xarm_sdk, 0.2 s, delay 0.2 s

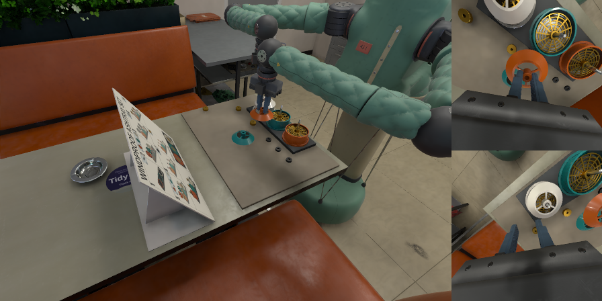R 569 -239 905, -1 0 -100, 50 86 0, 36. L 685 -90 877, 0 0 -100, -26 97 0, 17. Base. Camera 1242 450 1351, -43 -60 -68, -82 57 1
right.set_servo_cartesian([569.0, -239.4, 904.9, -179.9, -0.3, 149.8])
right.set_gripper_position(281)
left.set_servo_cartesian([685.3, -89.9, 877.0, -179.8, 0.2, -165.0])
left.set_gripper_position(134)
base.move(0.0, 0.0, 0.0)

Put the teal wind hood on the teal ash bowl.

right.set_servo_cartesian([645.7, -183.1, 879.0, -179.8, 0.1, 150.3])
left.set_servo_cartesian([637.7, -9.2, 908.9, -180.1, -0.1, -165.0])
left.set_gripper_position(0)
